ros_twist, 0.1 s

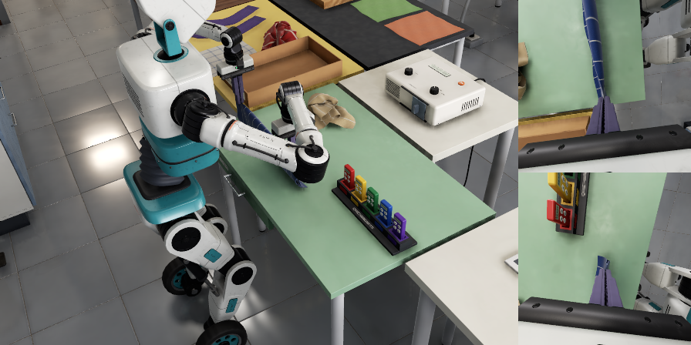R 353 -188 857, 1 0 -100, -100 0 -1, 2. L 354 240 857, 0 1 -100, -100 1 0, 2. Base. Camera -290 -1417 1999, 29 70 -65, 89 -45 -9

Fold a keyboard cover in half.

right_twist: {linear: {x: -0.124, y: -0.002, z: -0.106}, angular: {x: 0.00, y: 0.00, z: 0.00}}
right_gripper: {position: 0.002}
left_twist: {linear: {x: -0.111, y: 0.006, z: -0.102}, angular: {x: 0.00, y: 0.00, z: 0.00}}
left_gripper: {position: 0.002}
cmd_vel: {linear: {x: 0.000, y: 0.000}, angular: {z: 0.00}}
